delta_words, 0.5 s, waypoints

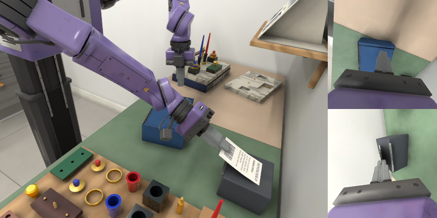R 180 351 360, 80 42 -43, -37 91 20, 0. L 90 330 666, 13 99 -3, 96 -14 -25, 0. Base. Camera 466, 4 57 82, 100 -8 0

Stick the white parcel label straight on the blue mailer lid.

R left 11 up 41 away 16 ccw 1 close 1 L right 0 open 1
